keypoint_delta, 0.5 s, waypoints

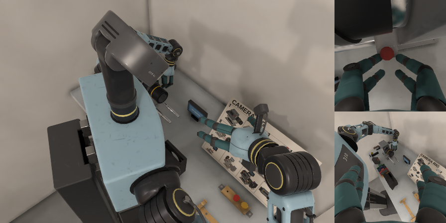R 149 528 370, -27 54 80, 96 22 18, 112, tips 19 -66 131, 19 66 131, -19 66 131, -19 -66 131. L -26 1008 989, -27 95 -15, -49 0 87, 24, tips 19 18 131, 19 -23 131, -19 -19 131, -19 18 131. Base. Camera 1113, 0 78 62, 100 0 0

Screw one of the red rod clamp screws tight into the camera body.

R492498496500502500500499500 L486500483502499497496499504t500500500i500505500m500500500r500499500 B499500502
